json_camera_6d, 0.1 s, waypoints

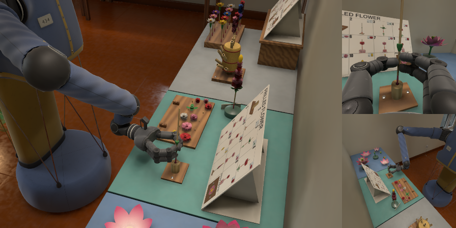R 25 129 1236, 83 32 -45, -55 51 -66, 0, tips 0 -13 159, 15 10 159, -15 10 159. Camera 981, 1 -79 -62
{"arm": {"position": [0.025, 0.129, 1.236], "rotation": [-0.024, -0.798, -0.602, -0.551, 0.513, -0.658], "gripper": 0.000, "thumb": [0.000, -0.013, 0.159], "index": [0.015, 0.010, 0.159], "middle": [-0.015, 0.010, 0.159]}}

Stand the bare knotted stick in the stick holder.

{"arm": {"position": [0.025, 0.131, 1.239], "rotation": [-0.024, -0.798, -0.602, -0.551, 0.513, -0.658], "gripper": 0.000, "thumb": [0.000, -0.008, 0.157], "index": [0.015, 0.006, 0.157], "middle": [-0.015, 0.006, 0.157]}}
